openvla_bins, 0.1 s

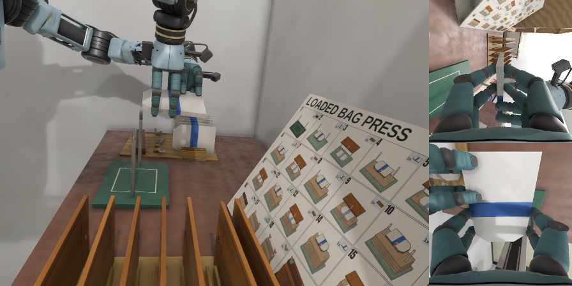R -115 -99 711, -19 81 56, 15 59 -79, 89, tips 19 -52 131, 19 53 132, -19 52 132, -19 -52 132. L -59 -114 760, 12 64 -76, 20 -76 -62, 7, tips 19 11 130, 19 -12 131, -19 -11 131, -19 12 131. Base. Camera 333, 10 -96 -27

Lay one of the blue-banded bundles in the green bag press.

128 128 128 128 128 128 168 128 128 128 128 128 128 128 128 128 128 128 128 128 128 128 128 128 128 34 128 132 128 128 124 128 128 124 128 128 132 128 128 128 128
